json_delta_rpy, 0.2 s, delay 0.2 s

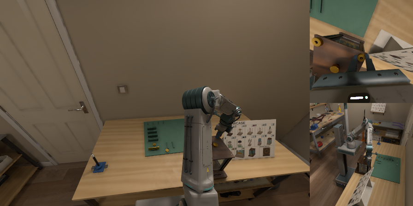R 443 -341 224, 0 0 -100, 47 -88 0, 23. Base. Camera 12 141 811, 83 -7 -55, -9 -100 0

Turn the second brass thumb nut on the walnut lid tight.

{"arm": {"position": {"x": 0.9, "y": 0.2, "z": 0.0}, "rotation": {"roll": 0.0, "pitch": 0.0, "yaw": -24.1}, "grip": 0.11}}
